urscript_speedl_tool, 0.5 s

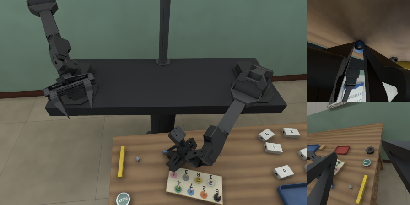R -221 418 358, 44 29 -85, -89 6 -45, 66. L 54 706 375, -57 68 46, -67 -6 -74, 14. Camera 1525, 0 73 68, 100 0 0

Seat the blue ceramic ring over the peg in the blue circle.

speedl(in_tool([0.000, 0.000, 0.000, 0.00, 0.00, 0.00]), a=5) # right
rq_move(0) # right
speedl(in_tool([-0.032, 0.010, -0.060, -0.26, 0.20, 0.48]), a=5) # left
rq_move(239) # left
